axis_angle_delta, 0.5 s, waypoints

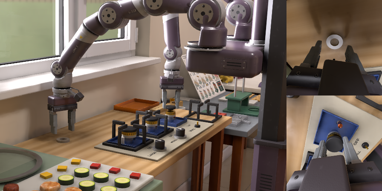R 334 -176 82, 0 0 -100, -84 -54 0, 43. L 561 263 47, -1 0 -100, -37 -93 0, 62. Base. Camera -432 1540 514, 45 -87 -21, -88 -47 3

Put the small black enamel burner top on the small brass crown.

right position: 0.0 0.1 -0.6; gripper: 3.3
left position: 0.0 0.0 0.0
base: 0.0 0.0 0.0
